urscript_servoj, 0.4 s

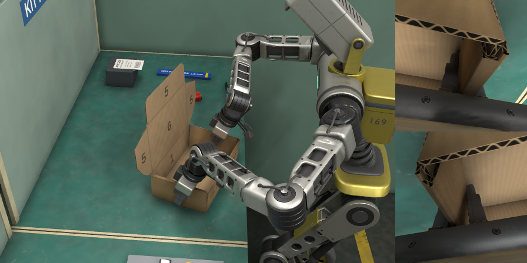R joints 84 7 -98 101 -117 88 -72, 408 36 34, 34 -6 -94, 18 98 1, 17. L joints 67 68 -79 111 67 -67 34, 461 297 24, 33 -6 -94, 20 98 0, 9. Torso joints 351. Base. Camera 236 1261 1028, 14 -78 -60, -98 -20 3
servoj([1.4655, 0.1156, -1.7181, 1.7692, -2.0489, 1.5361, -1.2604]) # right
rq_move(215) # right
servoj([1.1706, 1.1851, -1.3802, 1.9375, 1.1747, -1.1714, 0.6002]) # left
rq_move(233) # left
set_torso([0.351])
set_base([0.000, 0.000, 0.0000])

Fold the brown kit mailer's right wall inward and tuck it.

servoj([1.4673, 0.1242, -1.7193, 1.7708, -2.0405, 1.5394, -1.2699]) # right
rq_move(226) # right
servoj([1.1624, 1.1834, -1.3848, 1.9359, 1.1676, -1.1573, 0.6045]) # left
rq_move(236) # left
set_base([0.000, 0.000, 0.0003])
